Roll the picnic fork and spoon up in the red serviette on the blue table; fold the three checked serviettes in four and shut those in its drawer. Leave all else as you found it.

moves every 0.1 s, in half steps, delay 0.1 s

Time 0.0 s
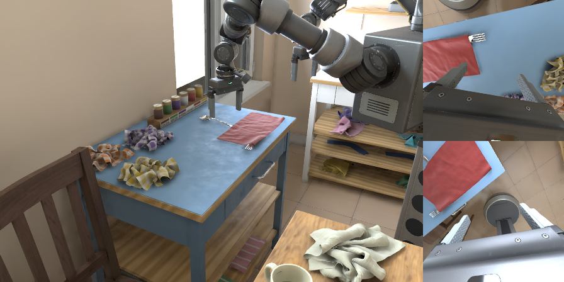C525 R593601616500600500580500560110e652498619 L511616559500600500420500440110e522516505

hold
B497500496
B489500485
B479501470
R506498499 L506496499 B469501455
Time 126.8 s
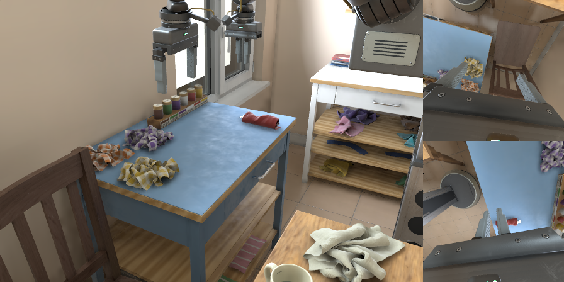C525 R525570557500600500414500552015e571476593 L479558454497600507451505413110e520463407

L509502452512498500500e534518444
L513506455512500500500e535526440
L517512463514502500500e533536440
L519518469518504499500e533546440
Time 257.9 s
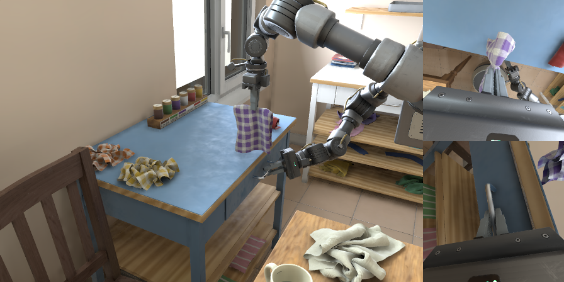C525 R550678560405526484471406516011e654628610 L535609548500600500550500587003e547523489

hold
hold
hold
R517498491
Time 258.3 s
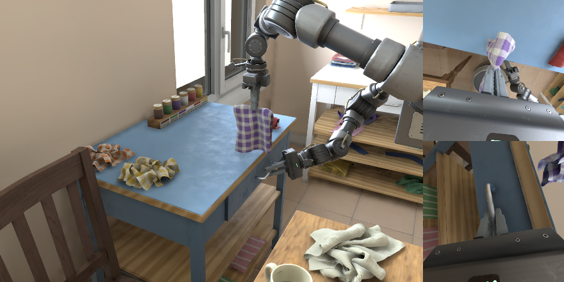C525 R551678559405526484471406516011e655629610 L536609548500600500550500586003e547523489

R535498480
R552498470498498500500
R563498464
R563498464
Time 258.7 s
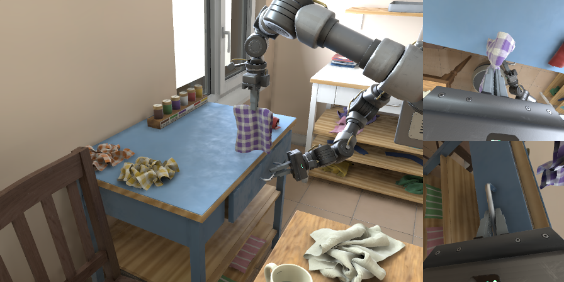C525 R555678557405526484471406516011e657630610 L535609548500600500550500587003e547523489

R563498464
R563498464
R563498464
R563498464
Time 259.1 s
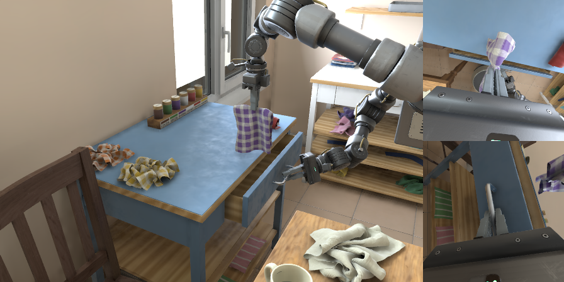C525 R568678550405526484471406516011e664634608 L535609548500600500550500587003e547523489

R563498464
R563498464
R563498464
R565498462
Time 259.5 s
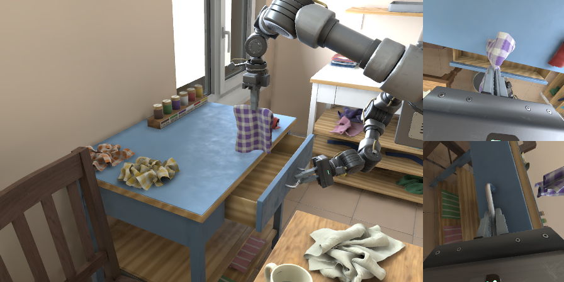C525 R578678544405526484471406516011e671637606 L536609548500600500550500587003e547523489

R565498462
R563498464
R554498469
R545498475
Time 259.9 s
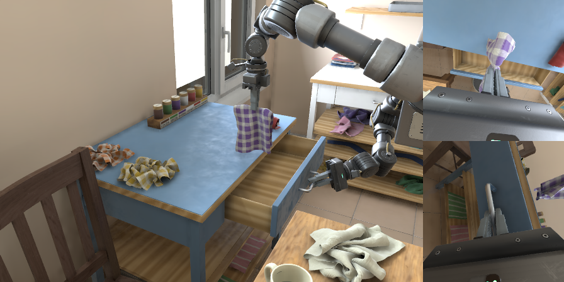C525 R589678537405526484471406516011e679641602 L536609548500600500550500586003e547523489

R530498483
R519498489
hold
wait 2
R519498489
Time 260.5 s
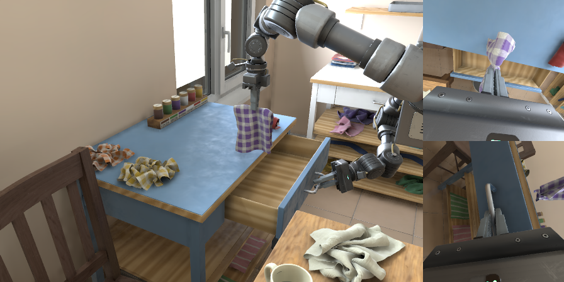C525 R592678536405526484472406516011e682642600 L536609548500600500550500586003e547523489

R522498488
R524498486
R524498486
R524498486
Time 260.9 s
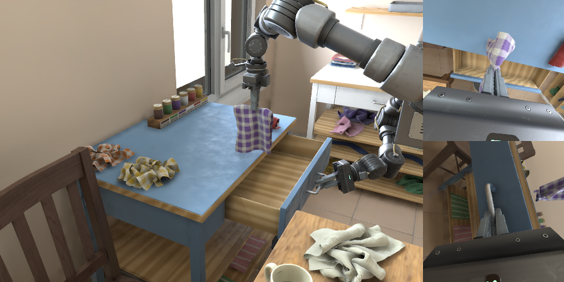C525 R594678535405526484472406516011e683642600 L536609548500600500550500587003e547523489

R522498486
R522498488
R524498486
R524498486
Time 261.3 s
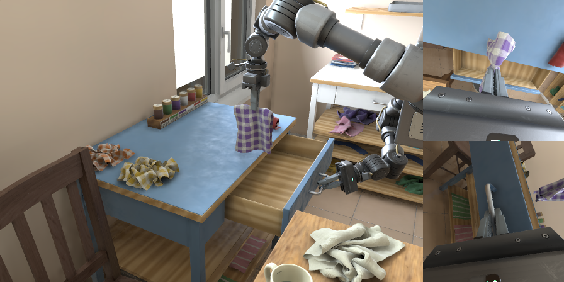C525 R596678533405526484472406516011e684643599 L536609548500600500550500587003e547523489

R524498486
R524498486
R524498486
R524498486
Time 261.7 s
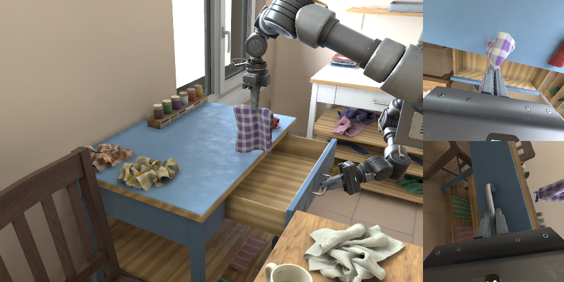C525 R598678532405526484472406516011e686644598 L536609548500600500550500587003e547523489

R524498486
R524498486e508502497
R524498488e506502497
R522498488
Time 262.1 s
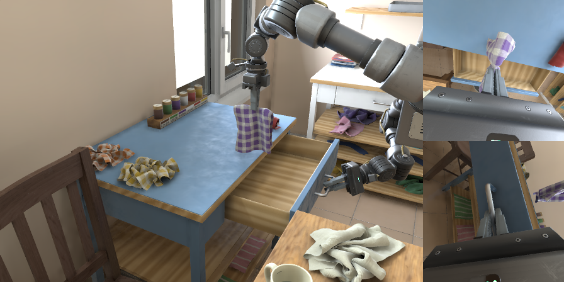C525 R600678531405526484472406516011e687644597 L536609548500600500550500587003e547523489

R524498488
R524498486
R524498486
R524498488
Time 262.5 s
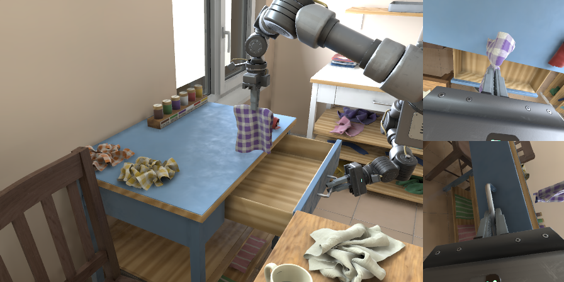C525 R602678530405526484472406516011e688644596 L536609548500600500550500587003e547523489

R524498488
R524498488
R524498488
R524498488
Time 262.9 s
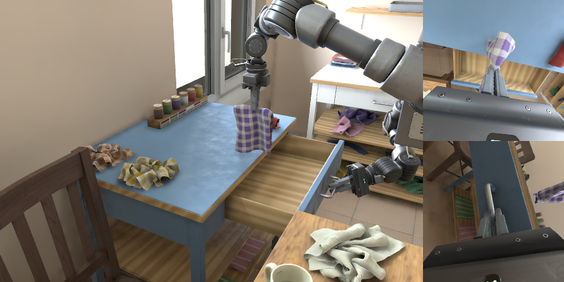C525 R604678529405526484472406516011e689645595 L536609548500600500550500587003e547523489

R524498488
R526498486
R526498486
R524498488
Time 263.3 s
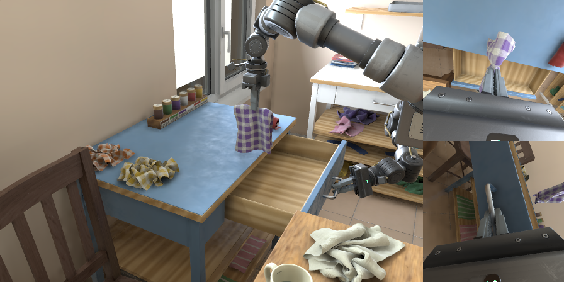C525 R607678527405526484472405516011e691645594 L536609548500600500550500587003e547523489

R524498488
R524498488
R524498488
R524498488
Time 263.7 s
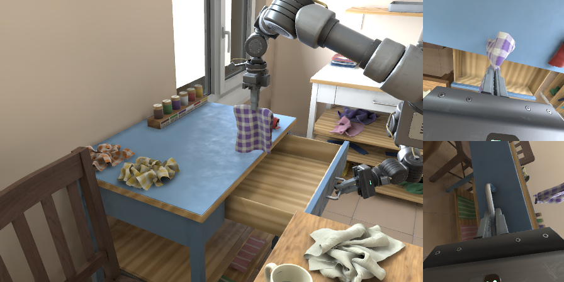C525 R609678526405526484472406516011e693646593 L536609548500600500550500586003e547523489

R526498488
R526498488
R526498488
R524498488
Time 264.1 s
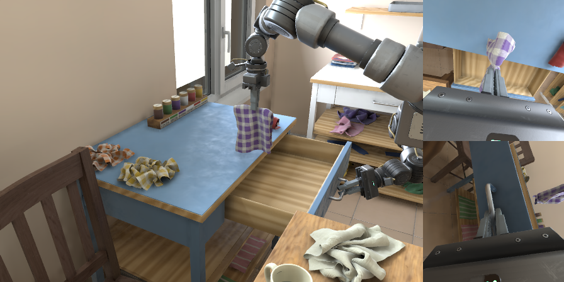C525 R611678525405526484472405516011e694646592 L536609548500600500550500587003e547523489

R524498488
R524498488
hold
hold
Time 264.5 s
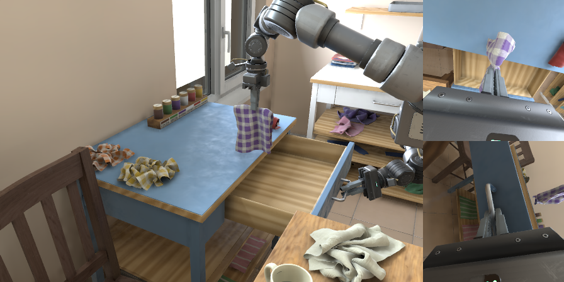C525 R613678523405526484472405516011e696646591 L536609548500600500550500587003e547523489

hold
L526498500502500500500
L549498503504500497500
L559496503506500497500
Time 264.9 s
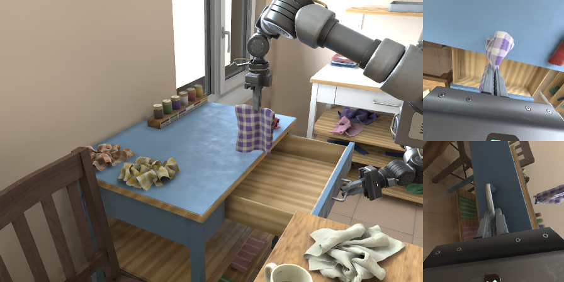C525 R613678523405526484472406516011e696646591 L537609548500600500550499586003e547523488

L561496503506500497500
L559498503506500497500
L559500503506500497500
L558504507507500495500
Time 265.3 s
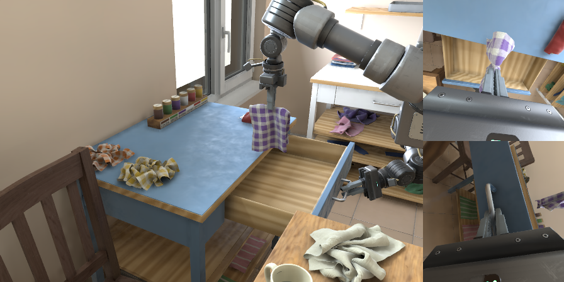C525 R613678523405526484472406516011e696646591 L550608549502600504550495586003e546523486

L560508511507500495500
L561510513507500495500
L561510513509500495500
L561512513509500495500
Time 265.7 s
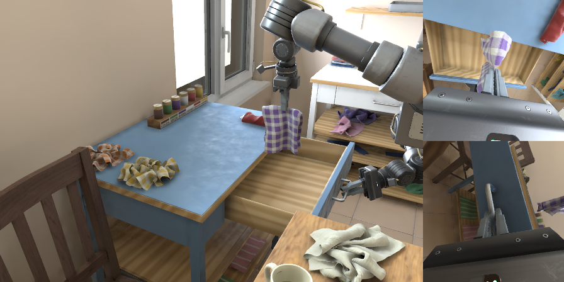C525 R613678523405526484472406516011e696646591 L564610552506599511550488586003e545526486

L558512511508500497500
L561512513508500497500
L559512515509500495500
L547528519509500495500e500526516
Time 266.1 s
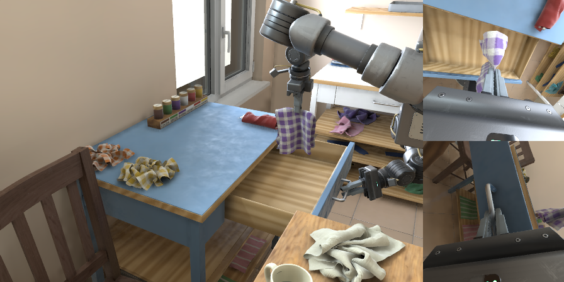C525 R613678523405526484471406516011e696646591 L576613555509598517549481585003e545529489

L534548523507500495500e501538522
L527556528507500495500e499546522
L527558530509500495500
L529556530510500496500
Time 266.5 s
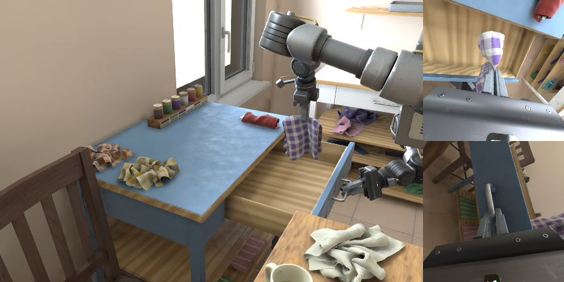C525 R613678523405526484471406516011e696647591 L583624560513597522548474584003e545537493

L526554526510500496500
L519546519508500497500
L510540511
L505536507504500499500
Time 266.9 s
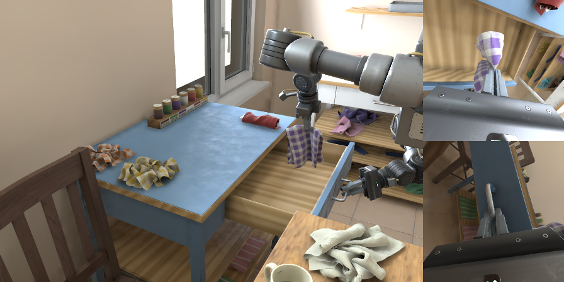C525 R613678523405526484471406516011e696646591 L588635565516595527547468582003e545548497

L507536507
L507536507504500499500
L505534507
L505520503502500498500
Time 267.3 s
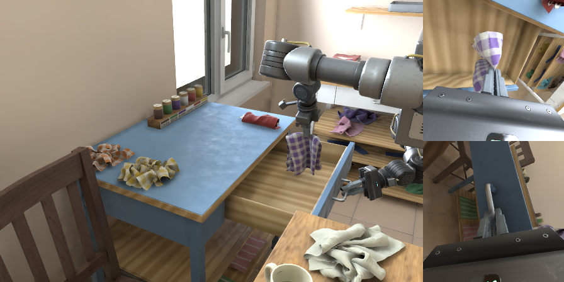C525 R613678523405526484471406516011e696646591 L589643567517594529547466581003e546555499

L504506499
hold
hold
L502498500
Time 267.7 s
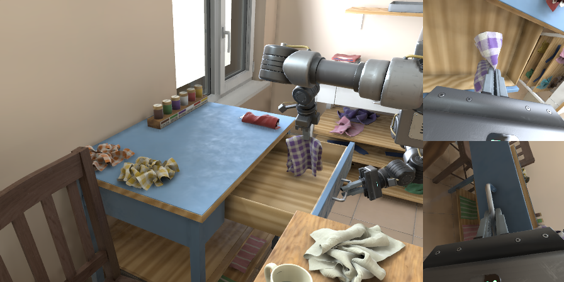C525 R613678523405526484471406516011e696646591 L589645567518594530547466581003e546558499

hold
hold
hold
hold
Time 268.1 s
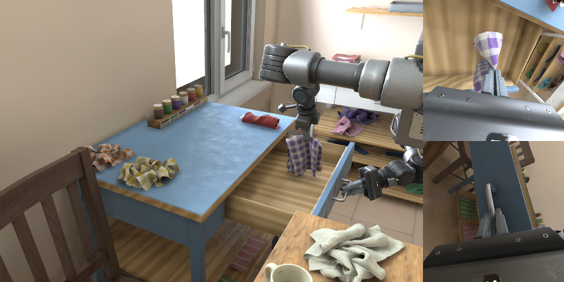C525 R613678523405526484471406516011e696646591 L589645567517594530547466581003e546558499

L504496499
hold
hold
hold
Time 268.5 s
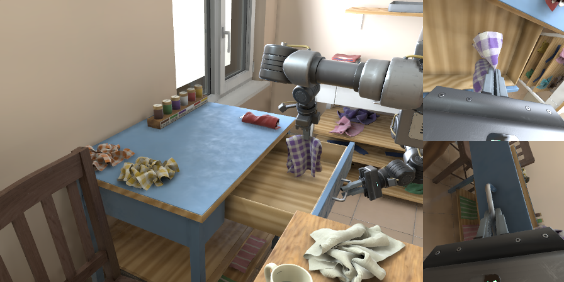C525 R613678523405526484471406516011e696646591 L589645567517594530547466581003e546558499

hold
hold
hold
hold
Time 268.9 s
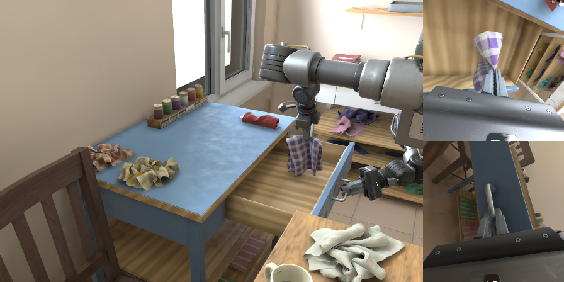C525 R613678523405526484471406516011e696646591 L589645567517594530547466581003e546558499

hold
hold
hold
hold
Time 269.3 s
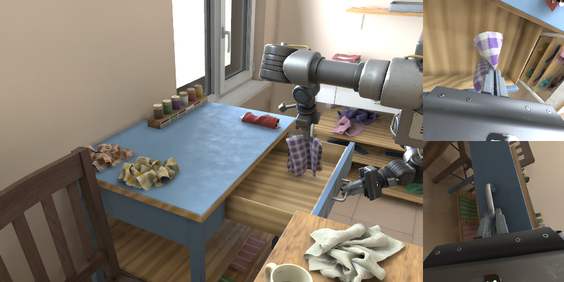C525 R613678523405526484471406516011e696646591 L589645567517594530547466581003e546558499

hold
hold
hold
hold
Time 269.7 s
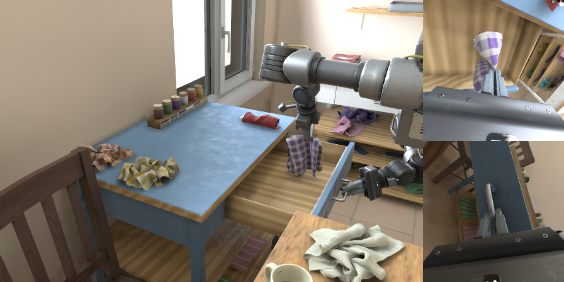C525 R613678523405526484471406516011e696646591 L589645567517594530547466581003e546558499

L496512490
L491526481500500502500
L488532476
L486530474
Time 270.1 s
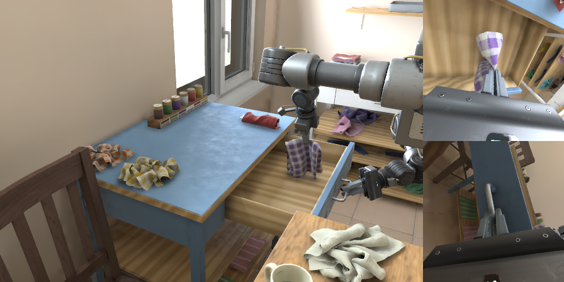C525 R613678523405526484471406516011e696646591 L588649565517594530547466581003e545560497

L485526470502498500500
L483524468504498499500e478512465
L482522464504500497500e478512461
L482520464504500497500
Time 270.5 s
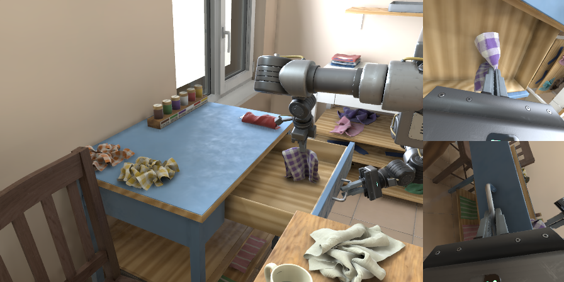C525 R613678523405526483471406516011e696647591 L584655558517593531547464581003e541564491

L485522468506500497500
L486524474506500497500
L488524476506500497500
L488524478506500497500
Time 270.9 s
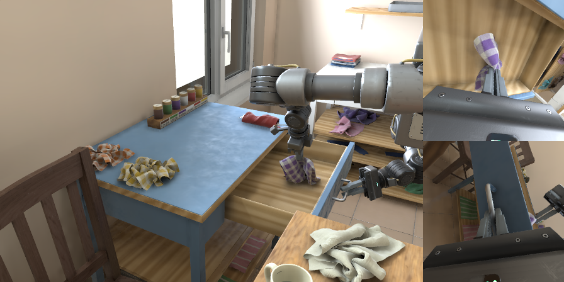C525 R613678523405526483471406516011e696647591 L580660552519592534546461580003e537568483

L488524476506500497500
L488522478506500497500
L494512487
L499504494
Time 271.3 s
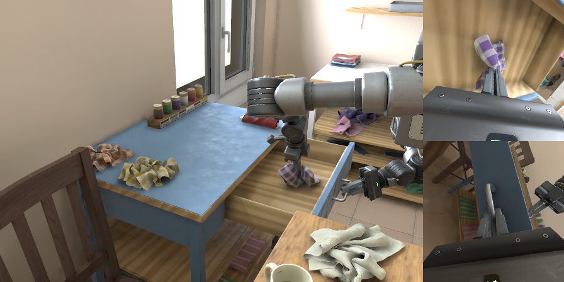C525 R613678523405526483471406516011e696647591 L577665547521590538545456578003e534574474

hold
hold
hold
L496510490
L489520479502500500500
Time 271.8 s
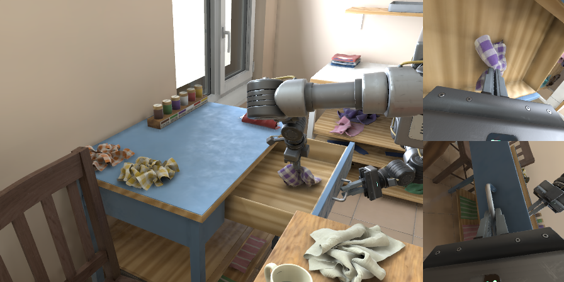C525 R613678523405526483471406516011e696647591 L577665547521590538545456578003e534574473

L486526472
L486526472
L486526472502502500500
L488524474
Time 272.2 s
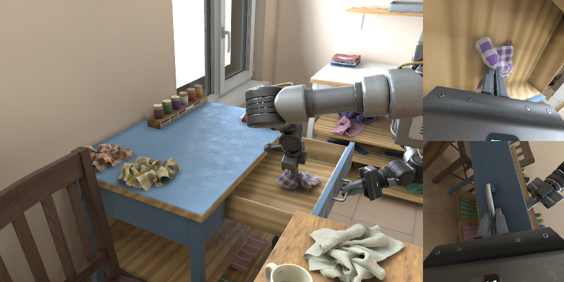C525 R613678523405526483471406516011e696647591 L575670543522590539545456578003e533578467

L490524475502500498500
L489520479
L489520479
L488520478
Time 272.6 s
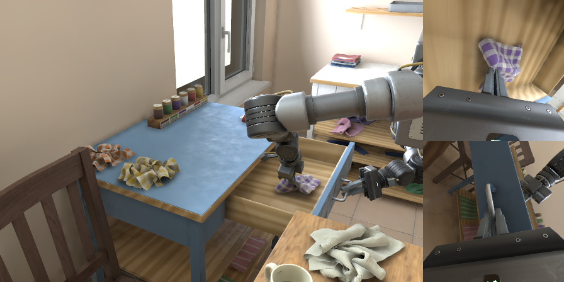C525 R613678523405526483471406516011e696647591 L571676537523589540545454577003e532582461

L488520478
L491520479e500506488
L491518479498500502500
L491516483496500503500
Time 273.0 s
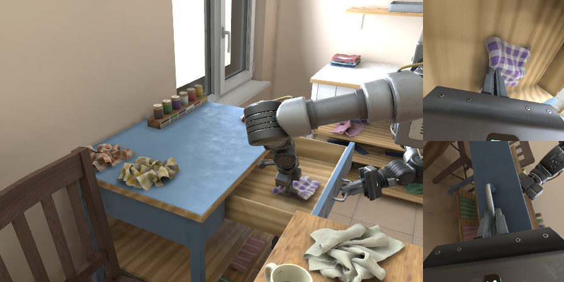C525 R613678523405526483471406516011e696646591 L569681532523589539545454577003e532584457

L493516483496500503500
L494514485496500503500
L495508491
hold
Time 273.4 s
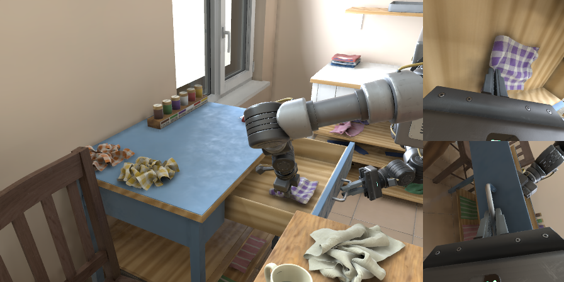C525 R613678523405526483471406516011e696646591 L567684529521590537545457578003e532585456

hold
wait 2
L502498500500500500523
L502500500
L502500498
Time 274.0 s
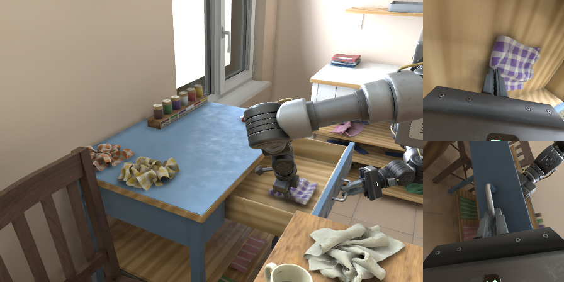C525 R613678523405526483471406516011e696646591 L566685528521591537545458578003e532585456

hold
L502500498
L502498498498500502504
L499486494496500503500
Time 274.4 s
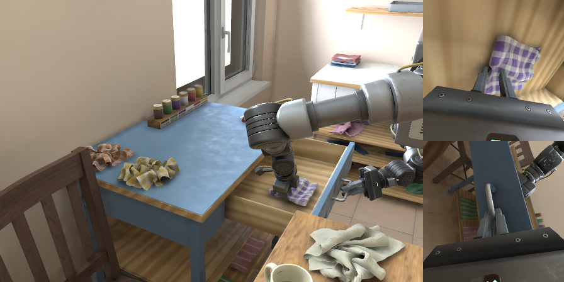C525 R613678523405526483471406516011e696646591 L566685528521591537545457578026e532585456

L496470490494500503500
L494464487494498503500
L496460488493500505500
L504448499487500508500
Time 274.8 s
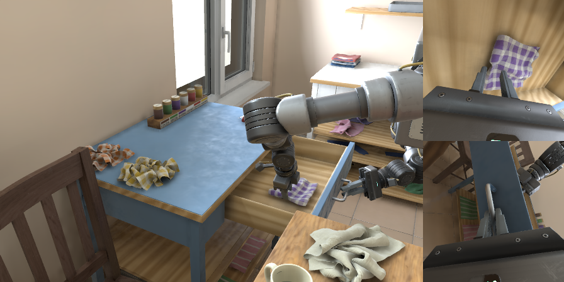C525 R613678523405526483471406516011e696646591 L565680526519592534546461580030e531581456

L514432514479500511500
L521424521476500514500e511418595
L519430519476500514500
L512454510483500509500
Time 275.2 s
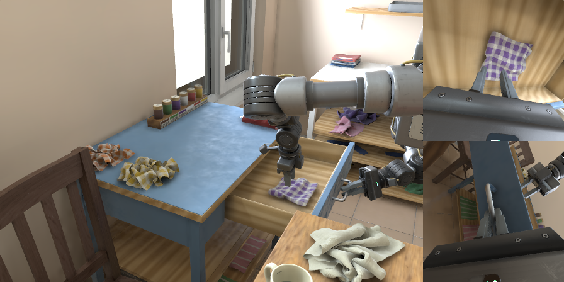C525 R613678523405526483471406516011e696647591 L567667528512597522548475584030e531568468

hold
L502498498
hold
L505502503
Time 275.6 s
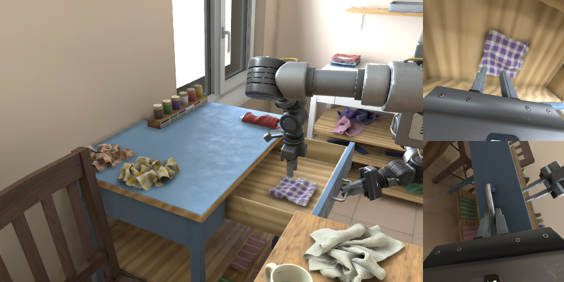C525 R613678523405526483472406516011e696647591 L569661529509599515549483586030e533562475

L520520523495500505500
L535540545489500508500
L545548558487502508500
L545548558487502508500
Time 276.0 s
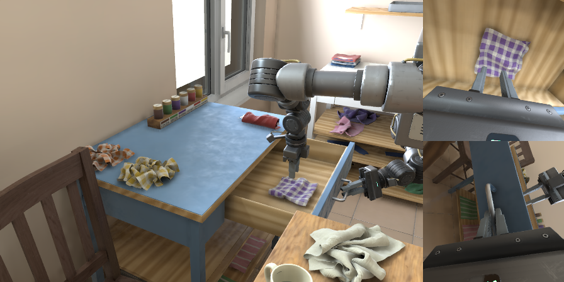C525 R613678523405526483471406516011e696647591 L572666534506599511549488586030e537565485

L545548554487500508500
L544548552487500508500
L530542534
L514536514
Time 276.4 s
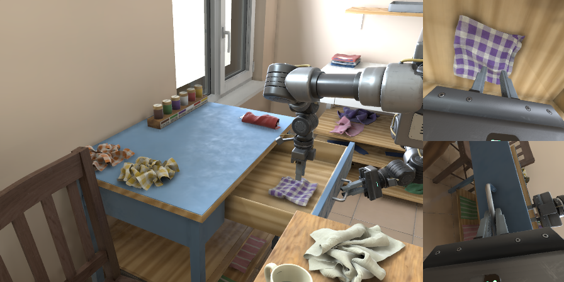C525 R613678523405526483471406516011e696647591 L582677546501600501550499586030e552574504

L502522502
hold
L502498500500500502500
hold
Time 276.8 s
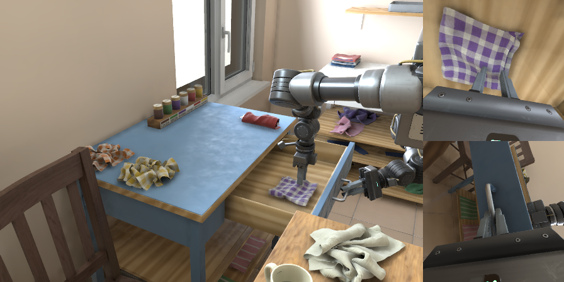C525 R613678523405526483471406516011e696647591 L583682548500600500550500586030e555578507

hold
hold
hold
L502502500
L502506500
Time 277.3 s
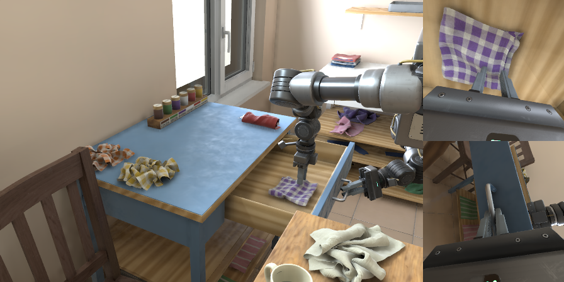C525 R613678523405526483471406516011e696647591 L583682548500600500550500586030e555578507

L504510499
L504510499
L504510497
L502510498e499518492
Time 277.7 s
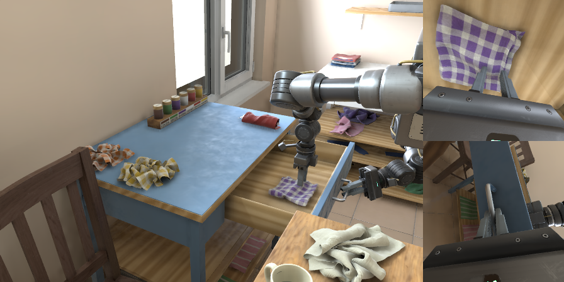C525 R613678523405526483471406516011e696647591 L584684548500600500550500586030e556579507

L502510498e498522490
L504510497
L504510499
L504510499
